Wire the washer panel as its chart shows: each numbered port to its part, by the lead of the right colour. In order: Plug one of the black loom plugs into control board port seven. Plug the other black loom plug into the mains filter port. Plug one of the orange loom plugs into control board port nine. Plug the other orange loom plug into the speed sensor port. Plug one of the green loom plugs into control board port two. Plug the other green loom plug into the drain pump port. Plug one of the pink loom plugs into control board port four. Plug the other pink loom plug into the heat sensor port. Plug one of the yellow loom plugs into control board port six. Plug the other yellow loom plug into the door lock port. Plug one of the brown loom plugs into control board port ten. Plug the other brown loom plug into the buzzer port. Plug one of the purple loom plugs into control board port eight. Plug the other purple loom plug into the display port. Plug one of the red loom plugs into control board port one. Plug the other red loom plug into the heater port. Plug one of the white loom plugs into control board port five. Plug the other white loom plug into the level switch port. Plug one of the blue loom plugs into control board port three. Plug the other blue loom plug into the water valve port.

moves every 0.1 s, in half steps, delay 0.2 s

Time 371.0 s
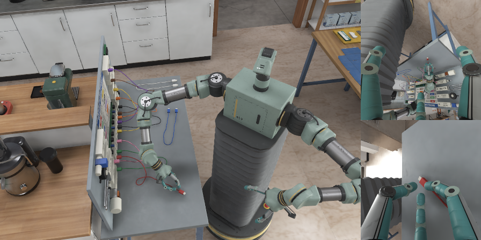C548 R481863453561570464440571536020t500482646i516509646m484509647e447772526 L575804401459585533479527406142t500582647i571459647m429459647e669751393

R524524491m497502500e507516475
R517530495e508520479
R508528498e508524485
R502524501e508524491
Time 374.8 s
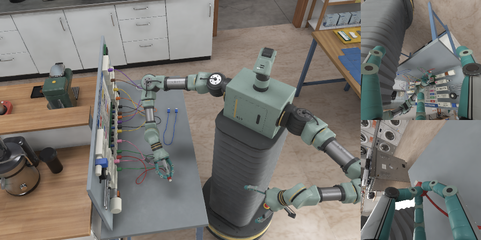C548 R469844460532553421482585549005t500496640i513503644m486502644e451770564 L575804401459585533479527406142t500582647i571459647m429459647e669751393

R457464523498544501500
R455464524500544500500
R454462522500546500500
R454464522501546502500t500506497
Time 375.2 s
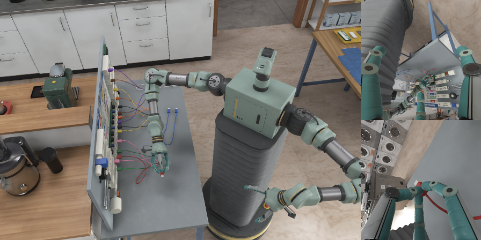C548 R460838464508552415496586551005t500496640i513503644m486502644e454769574 L575804401459585533479527406142t500582647i571459647m429459647e669751393

R454464522502546501500
R452464521502546501500
R452464521504546499500t500505497i464490472m536490472
R451466519504546499500
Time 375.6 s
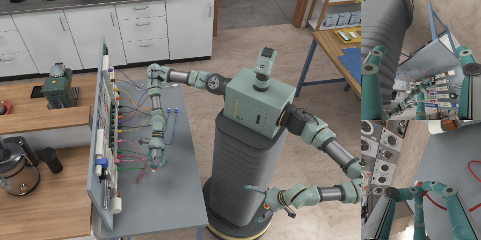C548 R451831468484553417510585552005t500496640i513503644m486502644e456766579 L575804401459585533479527406142t500582647i571459647m429459647e669751393

R451466519504546499500
R451468519504546499500t500505498m536491472
R451468517506546498500
R453468516506544498500t500504498i464491472
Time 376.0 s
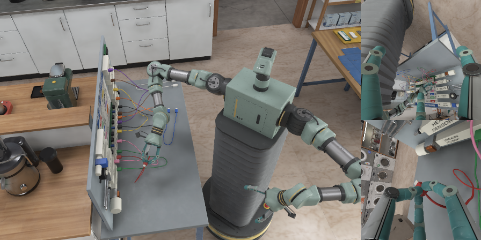C548 R441826471462555426526584548005t500496640i513503644m486502644e456765579 L575804401459585533479527406142t500582647i571459647m429459647e669751393

R452470514506544498500
R452472514503546497500
R453474512503546497500t500504498
R453476512503546497500
